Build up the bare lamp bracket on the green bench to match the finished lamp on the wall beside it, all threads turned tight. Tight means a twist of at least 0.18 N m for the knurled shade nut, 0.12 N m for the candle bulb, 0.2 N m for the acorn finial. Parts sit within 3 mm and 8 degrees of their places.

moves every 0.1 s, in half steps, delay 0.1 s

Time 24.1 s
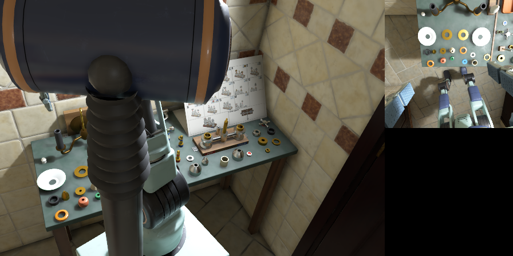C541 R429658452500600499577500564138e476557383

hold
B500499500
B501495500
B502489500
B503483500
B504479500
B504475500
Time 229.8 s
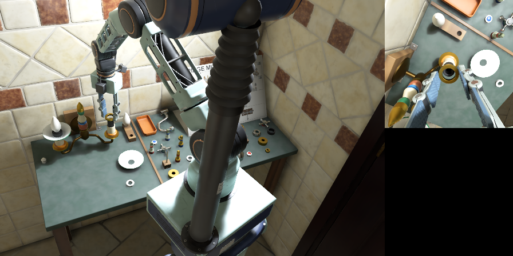C541 R441716507500600499594500466039e479589453

R500514500
R500516500
R500518500
R500526500
R500530500
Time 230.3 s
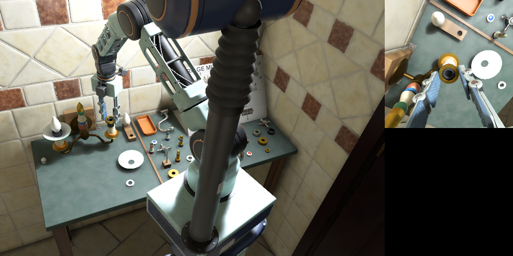C541 R441721507500600499594500466039e478591454

R500528500
R500518500
R500510500
hold
hold
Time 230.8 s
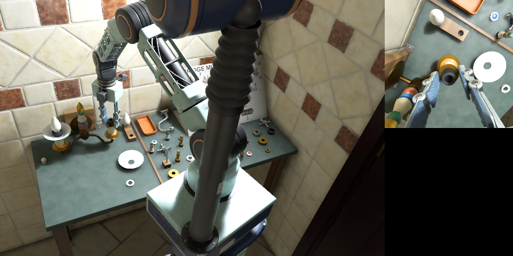C541 R441725507500600499594500466039e477594456

R500500500500500500510
R500500500500500500509
hold
hold
R500496500
R500480500
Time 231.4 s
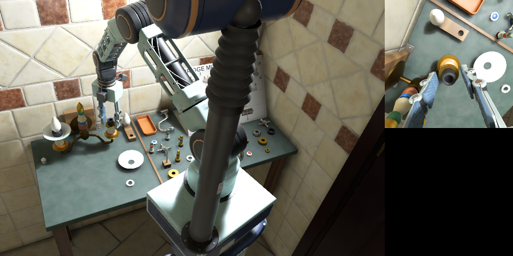C541 R441725507500600499594500466048e477594456

R501462498500498500500
R510450490500488500500
R521452480500478500540
R542474459500470500540
R561502438500462500540
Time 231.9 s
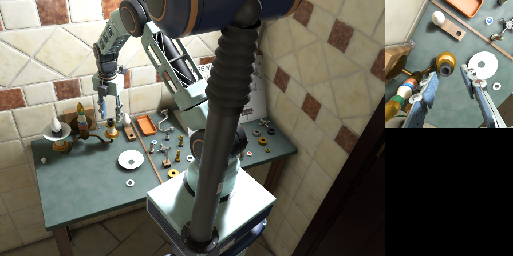C541 R444715504500600500597500477053e483584451

R574534427500456500540
R575558425498450499538
R562582441499450497500
R541594461499454497500
R520594477498462499500
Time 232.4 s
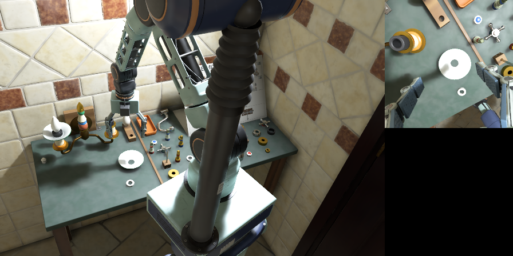C541 R462729487500600500598500520109e487583455

R507578492500470500500
R502558501500480500500
R499536502500488500500
R500518500
hold
